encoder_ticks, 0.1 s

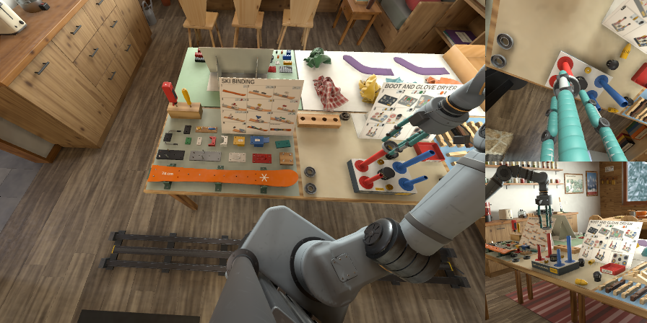R joints 35 -37 37 73 -24 84 -125, 618 -77 263, 0 0 -100, 98 21 0, 55. Torso joints 814. Base. Camera -10 204 827, 35 25 -90, 58 -81 0
2451,1625,2464,2874,1773,3006,631,55,814,0,0,2048

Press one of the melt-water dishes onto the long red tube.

2450,1633,2487,2866,1773,2987,644,40,814,0,0,2048
